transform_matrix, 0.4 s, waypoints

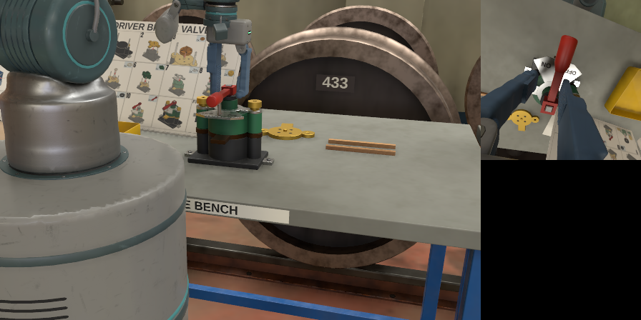R 425 -186 1013, 1 4 -100, 23 97 4, 40. Camera -670 -273 1251, 94 3 -33, 4 -100 1
matrix: -0.974 0.228 0.008 0.425 0.228 0.973 0.037 -0.186 0.001 0.038 -0.999 1.013; gripper: 0.040

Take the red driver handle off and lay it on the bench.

matrix: -0.974 0.228 0.014 0.424 0.228 0.973 0.036 -0.187 -0.006 0.039 -0.999 1.009
